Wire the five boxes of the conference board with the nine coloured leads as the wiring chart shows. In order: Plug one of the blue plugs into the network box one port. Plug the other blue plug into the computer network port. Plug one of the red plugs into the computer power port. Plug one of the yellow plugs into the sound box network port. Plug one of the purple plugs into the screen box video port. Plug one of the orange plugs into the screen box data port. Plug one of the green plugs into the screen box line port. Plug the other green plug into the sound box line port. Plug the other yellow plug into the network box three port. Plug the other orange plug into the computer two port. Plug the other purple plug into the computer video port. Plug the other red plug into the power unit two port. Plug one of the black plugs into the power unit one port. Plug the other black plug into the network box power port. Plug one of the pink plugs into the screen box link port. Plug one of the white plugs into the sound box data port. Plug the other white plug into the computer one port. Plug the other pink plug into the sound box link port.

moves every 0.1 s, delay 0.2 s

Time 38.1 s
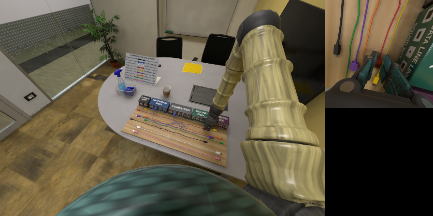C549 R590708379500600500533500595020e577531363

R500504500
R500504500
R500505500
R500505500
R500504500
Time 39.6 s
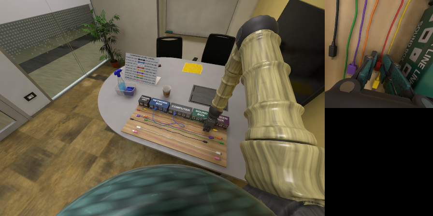C549 R589711379500600500533500595020e578535364

hold
hold
hold
R495485501500499500500
R490471502500496500500
R483466505500487500500
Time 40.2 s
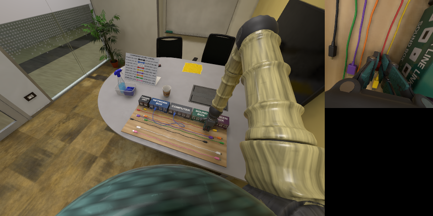C549 R589711379500600500532500595011e578535364

R476472507500477500500
R476482508500473500500
R478492508499472500500
R480497508499471500500
R480498507500472500500
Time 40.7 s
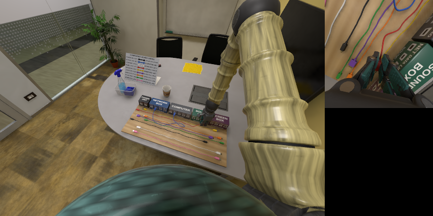C549 R579697382500600500497500600011e569522361

R479499506500472500500
R478499507500472500500
R477500508500472500500
R475500509500472500500
R471499510500472500500
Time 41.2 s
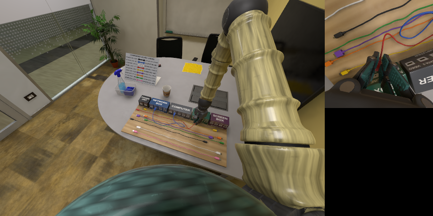C549 R568696387500600500446500584011e560522362

R466499511500472501500
R456499514500474501500
R449499518501478500500
R444500520501485500500
R443499520500492500500
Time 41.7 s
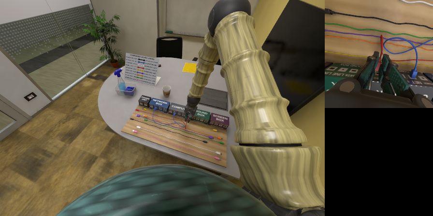C549 R548696394500600499411500546011e549522363

R443499520
R446501519
R458508518
R474513516
R489514512501500501500
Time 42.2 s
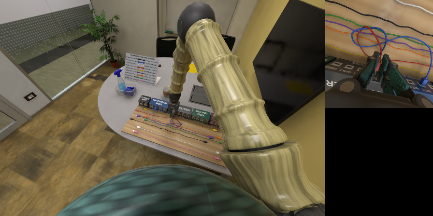C549 R519697405500600499407501536011e525527361

R499511507
R502506503
R501504501
R500502501
hold
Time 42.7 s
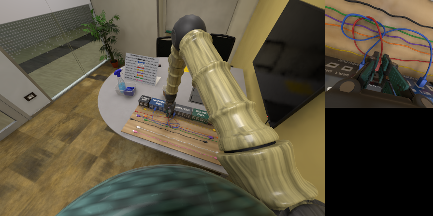C549 R514702410500600500407500536011e520534363

hold
hold
hold
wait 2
R501499501
R501499502
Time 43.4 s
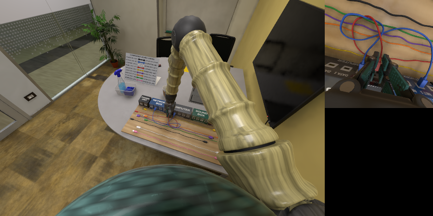C549 R514703410500600500407500536011e520535363

R501499503
R502499504
R502499505
R501500505
R501500505
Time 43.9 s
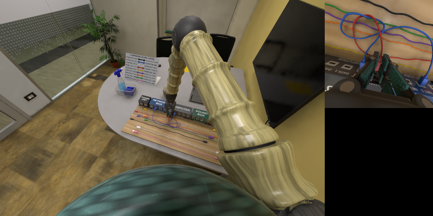C549 R515702411500600500407500536011e521535363

R503499506
R503499507
R504499507
R503499507
hold
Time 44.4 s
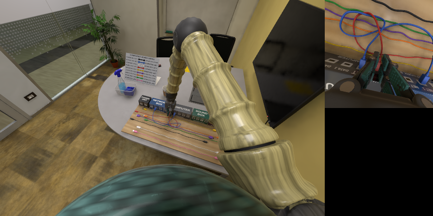C549 R516703413499600499406500535011e522536364

hold
hold
R502499503501500499500
hold
hold
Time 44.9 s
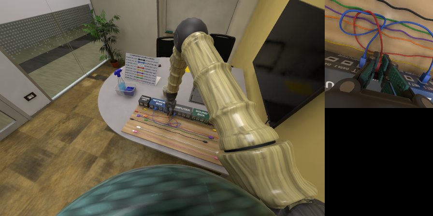C549 R516703414499600499406500535011e523536364

R502499504
R503499505
hold
hold
R501500502
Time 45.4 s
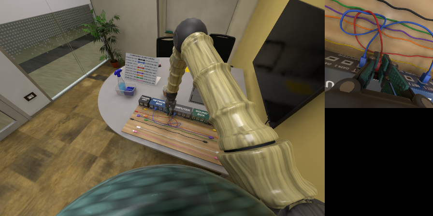C549 R516703414500600498406500535011e522537365

R500500500502501500510
R500500499501500500507
hold
hold
R500497499
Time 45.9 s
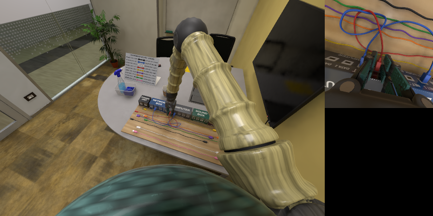C549 R516703414499600500406500535018e522536364

R501485495500502500500
R506473490500505500500
R523473483500513500500
R541482477500522500505
R551493476500527500500
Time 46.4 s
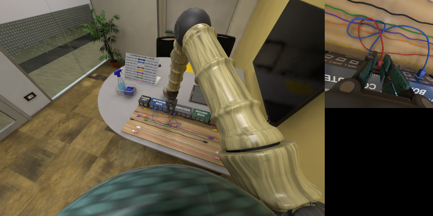C549 R518695411500600500409500541018e523530362

R555500477499528500503
R555502478499528500500
R555501477500528500500
R554501477500528500500
R555502477499529499504
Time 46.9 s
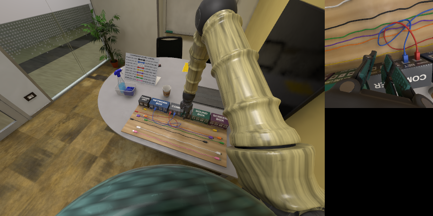C549 R547693398499600500441499581024e538521361

R555502477499529499500
R553501478500528500500
R555501477500528500500
R555502477500527500504
R553506479500527499500
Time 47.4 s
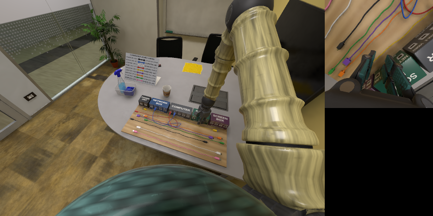C549 R577693385499600500492500600028e562519361

R550510482500526499500
R538517489500519500500
R523523497500511500500
R511521502
R502513504
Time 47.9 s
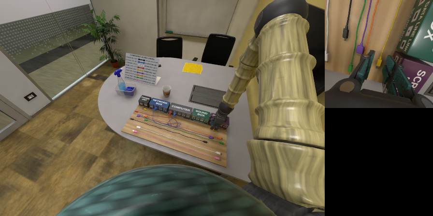C549 R601700376499600500535500594032e585523358

R499506502
R499502500
R500501500
hold
hold
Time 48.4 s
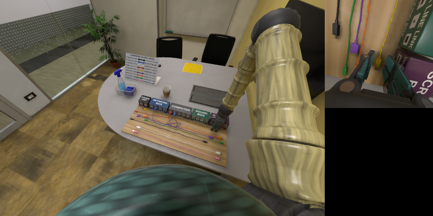C549 R603705377500600500537500593032e588530360

hold
hold
hold
R500501500500500500491
R501502499500498500500
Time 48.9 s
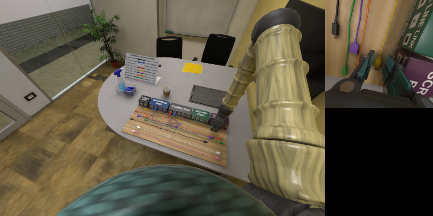C549 R603706377500600500537500593032e588530360

R501502498500496500500
R501502498500496500500
R500503499
R500504500500499500500
R500505500
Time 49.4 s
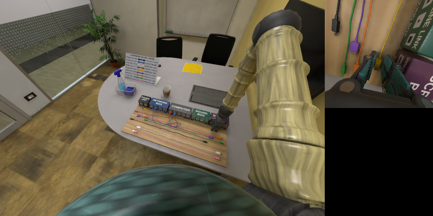C549 R604707377500600500532500595023e589531360

R500505499
R499504499
R499504500
R499505500
R499505500
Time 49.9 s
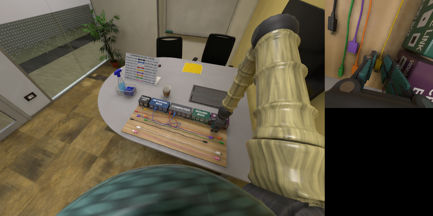C549 R604710377500600500532500595023e590533361

R500505500
R500504500
R500504500
R499499500
hold
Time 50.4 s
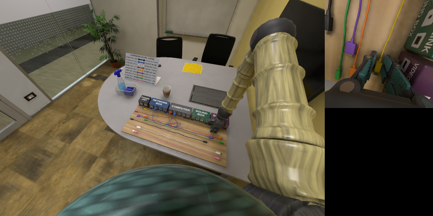C549 R604712377500600500532500595023e591536361

R500500500
hold
hold
hold
R500500500500500500477
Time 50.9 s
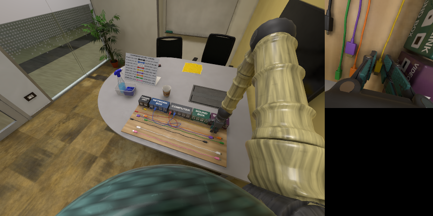C549 R604712377500600500532500595023e591536361

hold
hold
hold
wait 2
R495485499
R490471498500498499500
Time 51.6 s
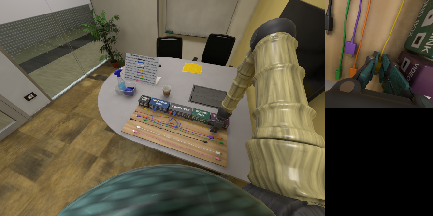C549 R604712377500600500532500595014e591536361

R481465499500489499500
R473468502500480499500
R471478505499476500500
R473490506499474500500
R475497507499473500500
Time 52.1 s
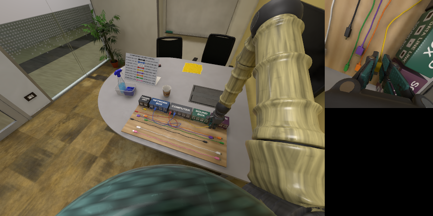C549 R595698377501600501511499599014e583523359

R476499508500473500500
R476499507500473500500
R475499507500473500500
R475499508500473500500
R476499508500473500500
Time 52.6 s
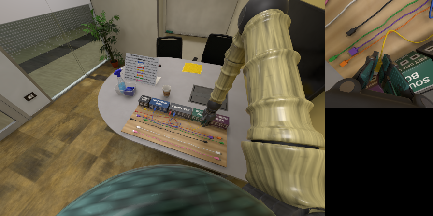C549 R583696381500600500466500594014e572521360

R475499508500473501500
R476500507500473501500
R476502508500473500500
R478505509500475500500
R483510510500480500500
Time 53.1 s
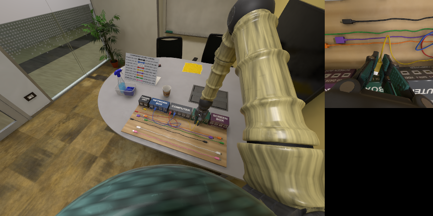C549 R568696386500600500420500560014e564521362

R489515510501486500500
R496515507501493500500
R500510505
R501506502
R500503502500499500500
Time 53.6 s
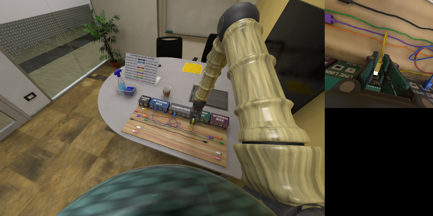C549 R562702390500600500407500536014e559527364

hold
hold
hold
hold
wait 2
R500500501
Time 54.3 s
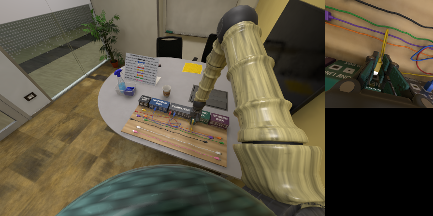C549 R562704391500600500406500535014e559529365

R500500504
R501500505
R501500504
R501499504
R501499504
R501500505
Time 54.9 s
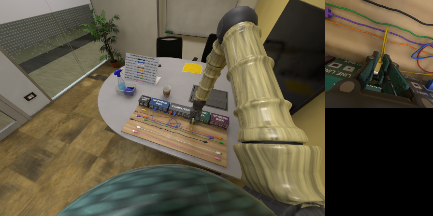C549 R563704393500600500406500535014e559530365

R502499505
R502499505
R502500505
R502500506
R503500507
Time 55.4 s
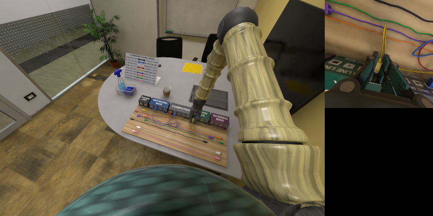C549 R563704395500600500406500535014e560530365

R503500508501501500500
hold
hold
hold
hold
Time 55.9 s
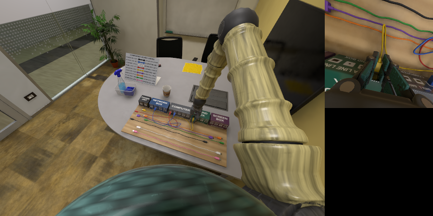C549 R564704397499600499406500535014e561530366

R502500505
hold
hold
R501500503
R500500501501500500510
R500500500501500500507
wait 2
R500497499
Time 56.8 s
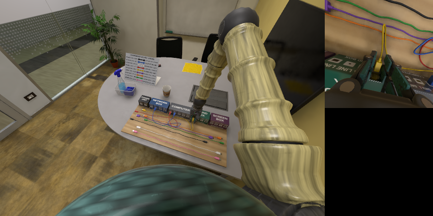C549 R564704396499600500406499535024e561530365

R500484495500503500500
R502471489500507500504
R508472481500517500500
R514482476500526500503
R517492477499529500500
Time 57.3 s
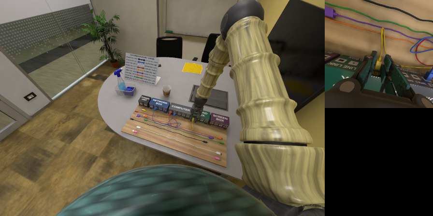C549 R564697394499600501408499540024e561524363

R519498479499530500500
R519500479500530500500
R519500479500529500505
R519501478499529500500
R518502479500530500500
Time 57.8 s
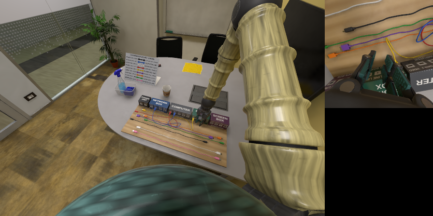C549 R573693382500600501442499581027e566517359

R518503480500530500500
R519504479500529500505
R519506479500529500500
R518510479500529500500
R515517483499524500500
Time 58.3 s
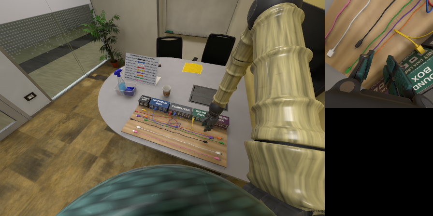C549 R584694370500600501495499600037e578517357

R512522488499518500500
R506520493500510500500
R501515497
R499509499
R499504500
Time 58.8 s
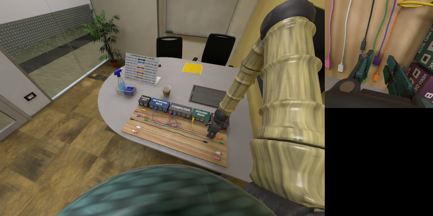C549 R591703362500600500534500594037e592525357

hold
hold
hold
R500501500500500500492
R500502499
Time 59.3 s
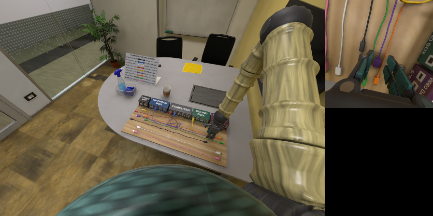C549 R591706362500600500534500594037e593528358

R501503498
R501504498
R501504498
R500504499
R500504500
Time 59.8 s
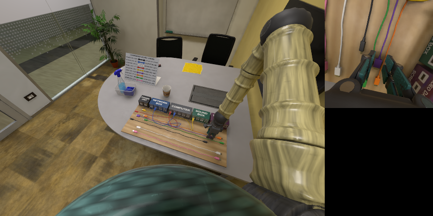C549 R591707362500600500534500594029e595530358

R500505500
R500505499
R499505499
R499505499
R499505500
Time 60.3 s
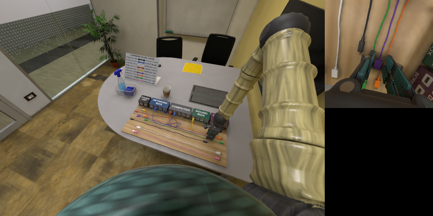C549 R592710361500600500534500594029e596533358

R500499500
hold
R500501500
hold
hold
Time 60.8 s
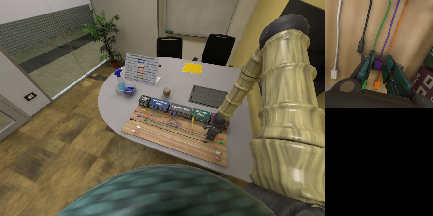C549 R592711361500600500534500594029e596534359

hold
R499500500500500500470
hold
R500500500500501500500
hold
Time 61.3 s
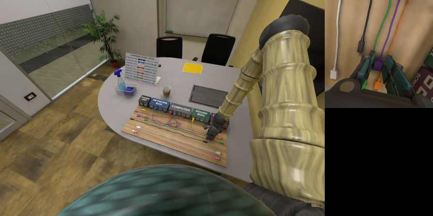C549 R591711361500600500534500594027e596534359

hold
hold
R496488503500495500500
R493477506500489500500
R495477507500481499500
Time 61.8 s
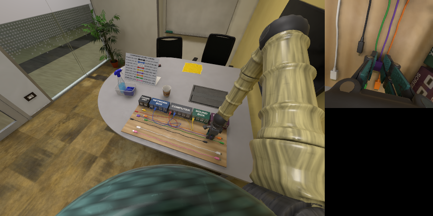C549 R591711361500600500534500594020e596534358

R499483508500475499500
R502489509500472500500
R505492509500471500500
R505493508500471500500
R504494508500472499500
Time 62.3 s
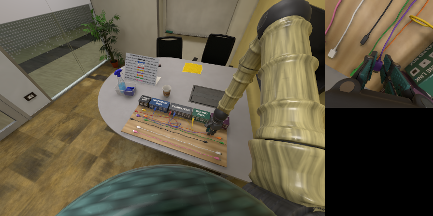C549 R591701366500600501492499600020e589524358

R504495508500472499500
R505495508499471500500
R507496508500471500500
R507497509500472500500
R506498509500472500500
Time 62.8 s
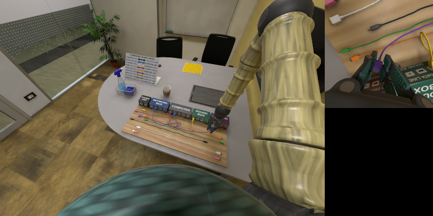C549 R594698371500600500440500580020e587522357

R505500510500472499500
R505503510500476499500
R504506510500482500500
R504508508500489500500
R503509505500495500500
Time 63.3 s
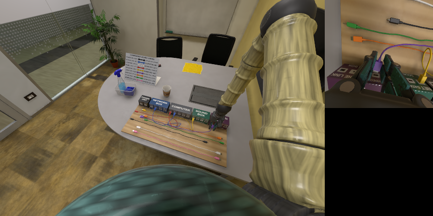C549 R597699376500600500409500542020e590522357

R501507503
R499503502501500500500
R499501501
hold
hold
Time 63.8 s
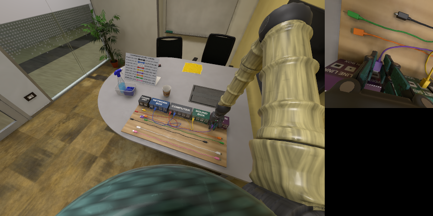C549 R598703378500600500406500535020e591527358

hold
R500499501
R500499503
R499500504
R500500505
R501500505
